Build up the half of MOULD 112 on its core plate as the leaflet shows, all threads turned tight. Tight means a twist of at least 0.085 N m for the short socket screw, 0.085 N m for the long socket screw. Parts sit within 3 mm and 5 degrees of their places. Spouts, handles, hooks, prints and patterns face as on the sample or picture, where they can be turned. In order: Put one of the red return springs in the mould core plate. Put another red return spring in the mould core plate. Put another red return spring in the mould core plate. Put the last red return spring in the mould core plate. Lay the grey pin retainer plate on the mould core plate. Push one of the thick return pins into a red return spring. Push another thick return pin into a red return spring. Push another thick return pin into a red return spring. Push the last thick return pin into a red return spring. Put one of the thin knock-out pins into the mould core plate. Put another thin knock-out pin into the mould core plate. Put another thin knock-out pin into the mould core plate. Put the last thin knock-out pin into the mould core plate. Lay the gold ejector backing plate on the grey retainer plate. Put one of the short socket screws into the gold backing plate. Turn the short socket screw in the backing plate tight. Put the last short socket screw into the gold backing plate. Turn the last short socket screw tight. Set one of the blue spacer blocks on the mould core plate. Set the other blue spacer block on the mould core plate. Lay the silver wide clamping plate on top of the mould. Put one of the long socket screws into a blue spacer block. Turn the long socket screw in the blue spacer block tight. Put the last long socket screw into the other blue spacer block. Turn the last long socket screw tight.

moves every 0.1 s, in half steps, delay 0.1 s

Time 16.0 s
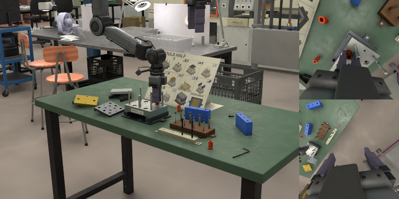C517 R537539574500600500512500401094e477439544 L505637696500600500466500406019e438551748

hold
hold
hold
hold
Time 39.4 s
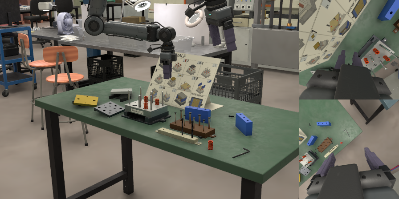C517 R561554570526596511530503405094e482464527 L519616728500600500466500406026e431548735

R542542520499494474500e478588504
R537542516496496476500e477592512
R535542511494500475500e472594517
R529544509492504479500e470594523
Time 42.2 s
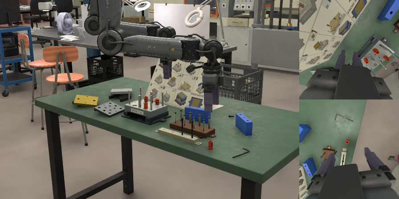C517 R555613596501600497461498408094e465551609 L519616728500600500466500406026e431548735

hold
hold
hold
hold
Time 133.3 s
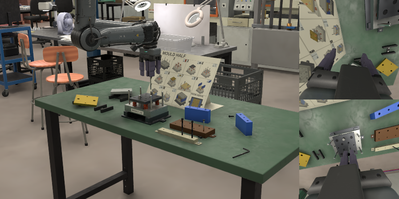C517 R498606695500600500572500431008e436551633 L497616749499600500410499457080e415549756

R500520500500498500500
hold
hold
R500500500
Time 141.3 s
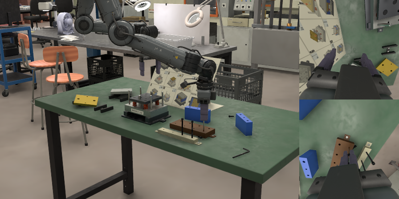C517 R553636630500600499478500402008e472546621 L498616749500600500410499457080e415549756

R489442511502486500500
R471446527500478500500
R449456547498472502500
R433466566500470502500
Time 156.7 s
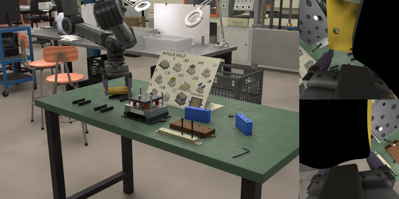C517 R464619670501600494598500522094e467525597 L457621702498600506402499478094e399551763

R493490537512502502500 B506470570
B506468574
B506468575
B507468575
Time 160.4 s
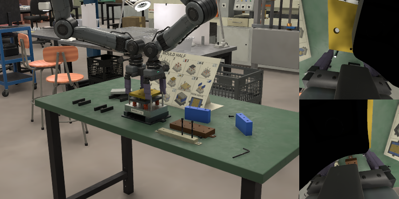C517 R504628684505600497567499574094e548526627 L480627706496600504433500426094e398551725

R474504528 L528502476
hold
L527490474
hold
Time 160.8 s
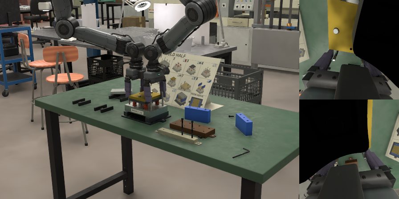C517 R504630684504600497567499574094e547527628 L480630706496600504433500426094e399550726

hold
R479496521506502506500 L517492481496502493500
R487498514505502504500 L512494489497502495500
R498498508504500503500 L504496495498502497500
R504498503501500502500 L498498501499500498500
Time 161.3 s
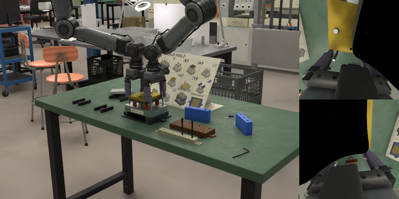C517 R504630684504600497567499574094e547527628 L480630707496600504433500426094e399550726

R505498502500500500500 L497498504
L497500504
hold
hold
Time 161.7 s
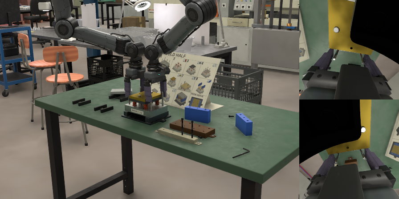C517 R505630684504600497567500574094e547527628 L479630707496600504433500426094e398550726

hold
hold
hold
L497500499
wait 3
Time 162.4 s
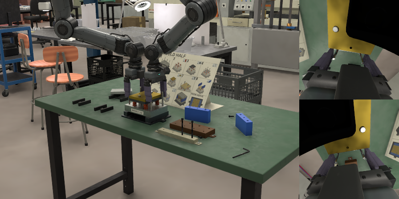C517 R505630684504600497567499574094e548526628 L479630707496600503433500426094e398550726

R500490500 L501484502
R500478500 L501466502
R502464499 L496440505500492500500
R501454497 L487418514500484500500
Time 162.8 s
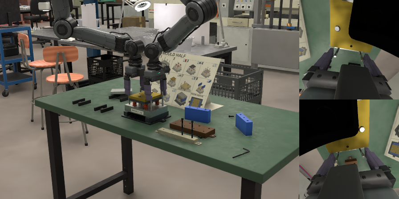C517 R505628684504600497567499574094e548526627 L479627707497600503433500426094e397551725

R499462498 L472416536501480497500
R498476501 L458428556501478497500
R498488501 L443454575500478500500
L436478586500480500500
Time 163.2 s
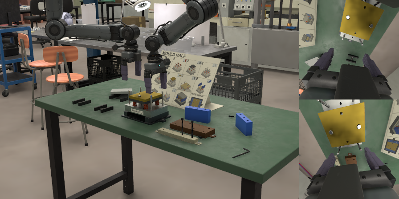C517 R505619684504600497567499574094e548524625 L474609714498600503444501417094e386551719

L433496590499482498500
L431502591499482498500
L433504590500482500500
L435504589500482500500
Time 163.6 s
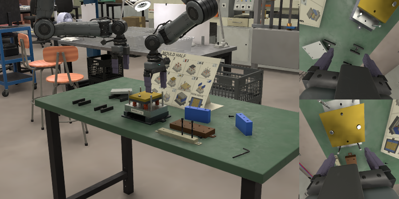C517 R505619684504600497567500574094e548524625 L459607734499600501457501410094e373549713

L436504591499482498500
L433504590502484499500
L433504590502484499500
L437506588500484500500
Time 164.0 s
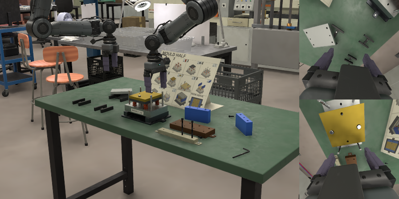C517 R505619684504600497567500574094e548524625 L444608754499600501469500405094e371547704

L448518570500484500500
L462528555500484500500
L477534533500488500500
L492532514500492500500
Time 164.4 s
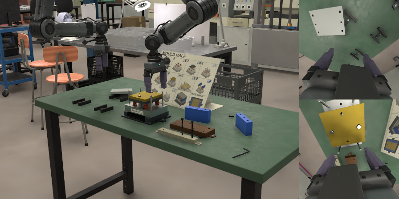C517 R505619684504600497567499574094e548525625 L432611770500600500481500402094e377548701

L497520502
L500506500
hold
hold
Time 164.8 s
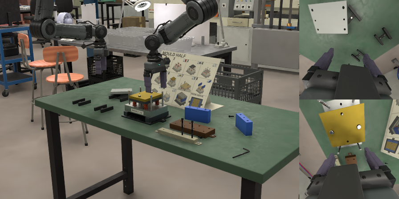C517 R505619684504600497567499574094e548524625 L431616771500600500484500401094e376548703

B499499503
B497494513
B493487528
B490480542
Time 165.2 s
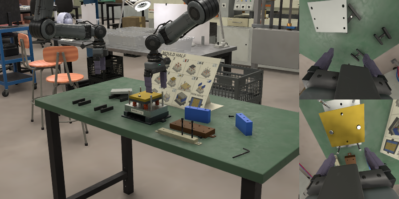C517 R505619684504600497565499576094e549525626 L429616770500600500487500401094e376548701

B488474553
B486469562
B485467568
B485466571
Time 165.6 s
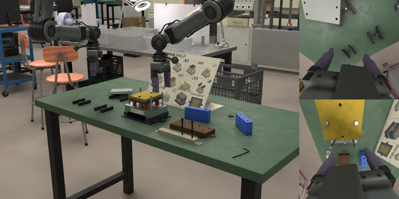C517 R512619685505600498551499586094e564525634 L423616756500600500504500400094e381548681

B485466570
L500500502 B485467567
B487471560
B489476551
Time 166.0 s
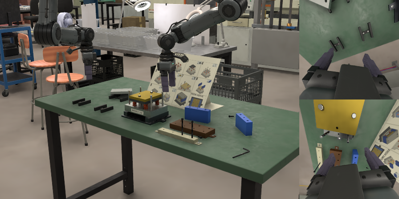C517 R520619688505600499532499595094e582525649 L418616738500600500525500403094e393548656

B491482538
B494488525
B498495511
hold
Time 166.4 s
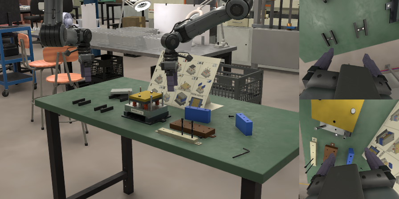C517 R524619690505600499521500598094e590525660 L417616729500600500535500406094e402548643

hold
hold
hold
hold
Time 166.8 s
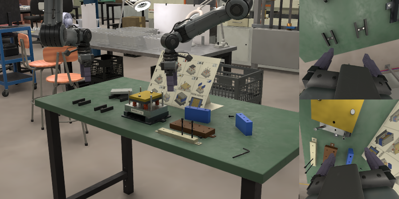C517 R524619690505600499522499598094e590525660 L416616730500600500535500406094e402548643

R514506500500498500460
R532512500500494500460
R558522501500488502460
R580532499500484502500
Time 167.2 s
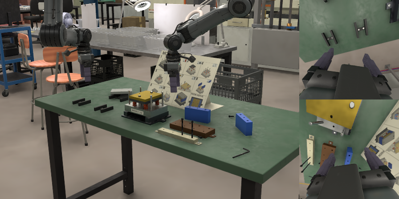C517 R528621690505600499518500598093e593522661 L416616730500600500535500406094e402548643

R596536499500482502460
R600538499500480504460
R602540499500480502469
R602540499500480502500
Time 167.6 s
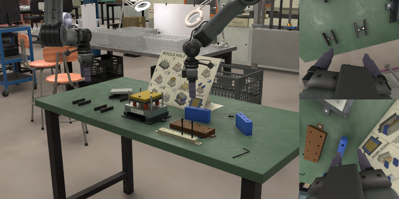C517 R550629690503600500504500600044e601511663 L416616730500600500535500406094e402548643

R602540499500480502500
R602540499500480502500
R600540499500480502500
R600538501500482502500
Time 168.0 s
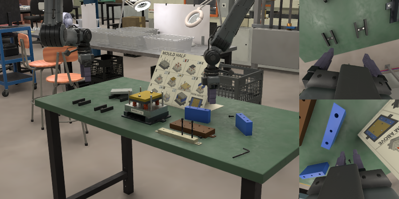C517 R572639690502600500488500599026e605505664 L416616730500600500535500406094e402548643

R598536499500482502500
R588534499500482502500
R564526501500488502500
R538516500500494500500
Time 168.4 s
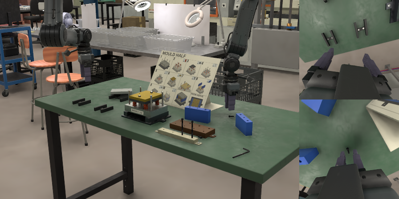C517 R593646690500600500475500597026e604506665 L416616730500600500535500406094e402548643

R516508500500496500500
R504502500
hold
hold
R500508500500500498491
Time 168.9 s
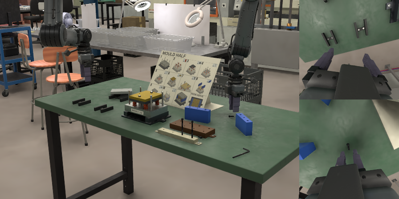C517 R596648690499600500473500596026e604507665 L416616730500600500535500406094e402548643

R500516500500502498500
R498524500
R500528500500502500500
R500526500
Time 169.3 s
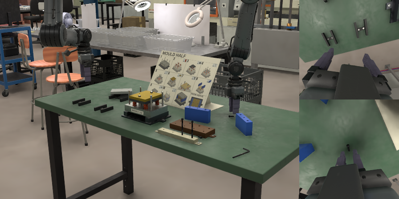C517 R596651690500600500473500596019e602510665 L416616730500600500535500406094e402548643

R500518498
R500510500
hold
R500500500
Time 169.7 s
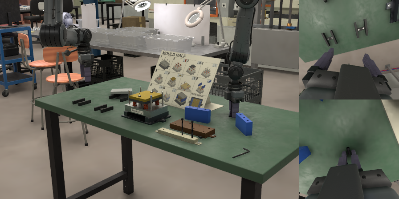C517 R596655690500600500474500597017e599514665 L416616730500600500535500406094e402548643

R502498498500502500483
hold
hold
hold
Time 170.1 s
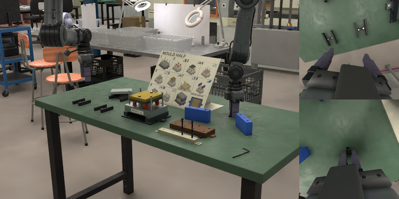C517 R596655689500600500475500597017e599514665 L416616730500600500535500406094e402548643

hold
hold
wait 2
R500490500 L512496494500500500460
R498480502502500502500 L530492484500498498460
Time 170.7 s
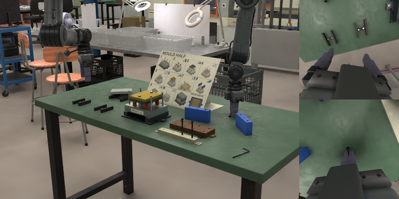C517 R596655689500600500475500597003e599514665 L416616730500600500535500406094e402548643

R490472500504504508500 L554486471500498498460
R474468498504508516500 L576478461498498498500
R448466497506510524500 L588474453498498496460
R426468497508512530500 L594472451498496494460
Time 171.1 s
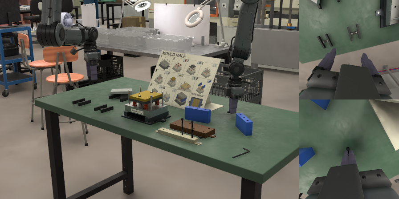C517 R593650689494600502478497597003e603508664 L428613724501600499537499407074e400547640

R414468497508514534500 L597474449498496494468
R410466497508516534500 L596474451498498496500
R410464497508516534500 L597472451498498496500
R410464497506514536500 L597472451498496494500
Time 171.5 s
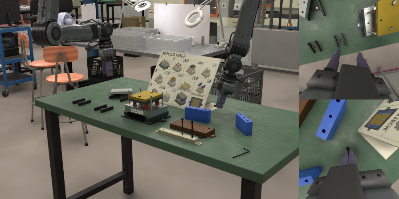C517 R575642689471595509490487599003e605503661 L449606713504600498539497408046e396547640

R410464495506512536500 L597472449498496494500
R412464495504512536500 L597472451498496496500
R410464495502514538500 L597472451498498496500
R412462497502512536500 L596472451498498494500
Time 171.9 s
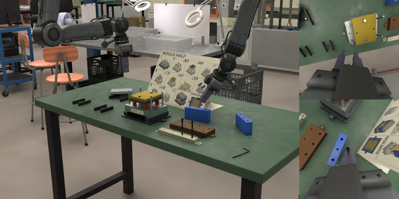C517 R555634688448584517505483598003e605502658 L470600701507600498541495409028e396549646

R412462495502512536500 L597472449498496494500
R412460495502512538500 L595472451496496496500
R414460495500510538500 L582478459496498496500
R414460495500508536500 L566486467498498496500
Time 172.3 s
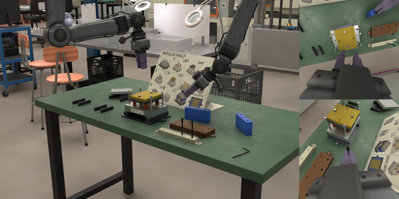C517 R535625687428566524519485597003e603505654 L492594691511599496543492410028e405550654

R412460495500508538500 L540506480
R414462495498508538500 L518524490
R418462495498506536500 L508532496500500498500
R428464495498504532500 L506530498
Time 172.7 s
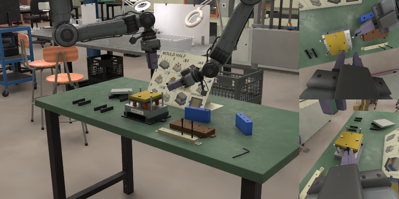C517 R516617686414543528528493596003e599512650 L502595685512599496544491411028e411551657

R448474495500502524500 L502518498
R468484498500502516500
R486492498
L500500502
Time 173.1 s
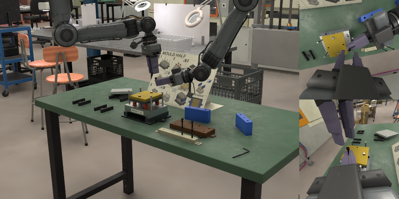C517 R504610685408526530531500595003e594517648 L502599685513599496544491411028e410551658

hold
L500500500
hold
hold
L502512500500500500492
